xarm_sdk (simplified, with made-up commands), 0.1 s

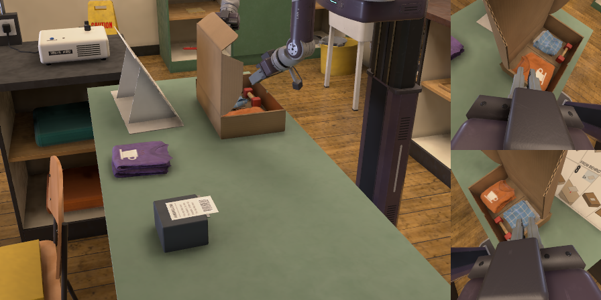R 466 -219 211, 34 69 -63, 89 -46 -2, 12. L 451 197 210, 39 -67 -63, -86 -51 1, 12. Base. Camera 910 1769 815, -20 -86 -47, -97 23 -1
right.set_servo_cartesian([466.0, -218.9, 211.0, -178.4, -50.6, 61.7])
right.set_gripper_position(109)
left.set_servo_cartesian([451.2, 196.6, 210.1, 179.1, -50.7, -58.6])
left.set_gripper_position(108)
base.move(0.0, 0.0, 0.0)

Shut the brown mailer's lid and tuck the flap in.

right.set_servo_cartesian([468.2, -229.2, 217.7, -179.2, -48.6, 55.8])
right.set_gripper_position(145)
left.set_servo_cartesian([453.6, 206.9, 216.4, 179.4, -48.8, -52.4])
left.set_gripper_position(145)
